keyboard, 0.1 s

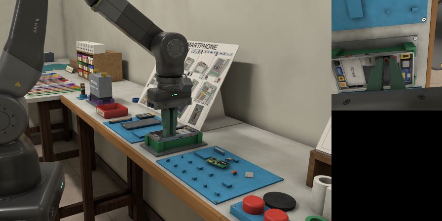R 10 287 822, 0 100 0, -86 0 -52, 9. Camera 333, 0 27 96, 100 0 0

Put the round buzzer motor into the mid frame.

> x1
